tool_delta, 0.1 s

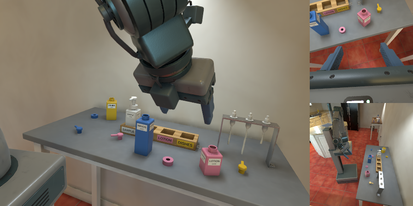R 66 100 332, 37 72 59, 85 0 -52, 78. Base. Camera 367, 2 26 97, 100 -8 0

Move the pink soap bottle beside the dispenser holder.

R512509551510500489500 B500500500
